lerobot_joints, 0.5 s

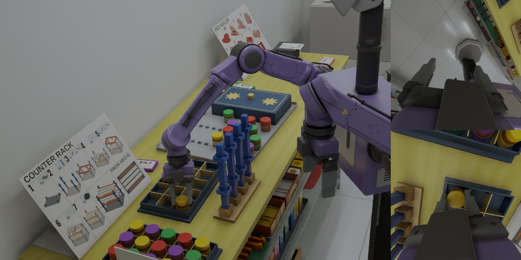R joints 125 0 14 76 17 -51 -57, 607 -113 56, 7 25 -96, 97 -26 0, 41. L joints 169 71 52 120 6 -145 105, 332 302 347, 0 0 -100, -1 -100 0, 94. Torso joints 740. Base. Camera 739 1169 1035, -14 -86 -49, -97 21 -11
{"right_j1.pos": 124.7, "right_j2.pos": 0.5, "right_j3.pos": 14.0, "right_j4.pos": 75.6, "right_j5.pos": 16.7, "right_j6.pos": -51.0, "right_j7.pos": -56.6, "right_grip.pos": 44, "left_j1.pos": 168.7, "left_j2.pos": 71.0, "left_j3.pos": 51.6, "left_j4.pos": 119.7, "left_j5.pos": 6.4, "left_j6.pos": -145.3, "left_j7.pos": 105.4, "left_grip.pos": 100, "t1.pos": 739.9, "forward.pos": 0.0, "left.pos": 0.0, "turn_left.pos": 0.0}

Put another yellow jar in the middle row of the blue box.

{"right_j1.pos": 127.4, "right_j2.pos": 1.0, "right_j3.pos": 14.2, "right_j4.pos": 76.7, "right_j5.pos": 17.1, "right_j6.pos": -53.0, "right_j7.pos": -55.6, "right_grip.pos": 60, "left_j1.pos": 168.8, "left_j2.pos": 71.0, "left_j3.pos": 51.6, "left_j4.pos": 119.8, "left_j5.pos": 6.5, "left_j6.pos": -145.3, "left_j7.pos": 105.5, "left_grip.pos": 100, "t1.pos": 740.0, "forward.pos": 0.0, "left.pos": 0.0, "turn_left.pos": 0.0}
